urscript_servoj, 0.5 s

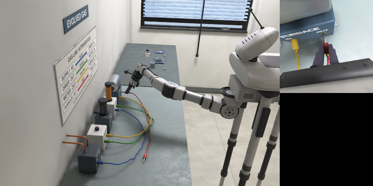R joints 8 99 95 55 -76 -78 -65, 887 -390 912, 47 -1 -88, -1 -100 0, 15. Torso joints 561. Base. Camera 688 1364 1812, 5 -89 -46, -100 -7 2
servoj([0.1375, 1.7342, 1.6647, 0.9678, -1.3199, -1.3638, -1.1320])
rq_move(221)
set_torso([0.561])
set_base([0.000, 0.000, 0.0000])

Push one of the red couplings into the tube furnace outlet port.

servoj([0.2232, 1.7124, 1.6801, 0.7423, -1.3294, -1.3094, -1.0007])
rq_move(254)
set_torso([0.560])
set_base([0.000, 0.000, -0.0004])
